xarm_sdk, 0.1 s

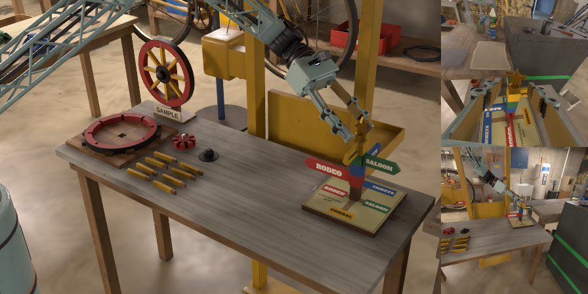R 842 -644 243, -20 -82 -53, -97 23 1, 68. Base. Camera -335 -1205 970, 64 57 -52, 64 -76 -5
arm.set_servo_cartesian([841.9, -643.7, 243.4, 179.1, -57.9, -102.3])
arm.set_gripper_position(327)
base.move(0.0, 0.0, 0.0)

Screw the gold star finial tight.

arm.set_servo_cartesian([841.5, -644.9, 245.7, 178.8, -55.5, -100.0])
base.move(-0.1, -0.2, 0.0)
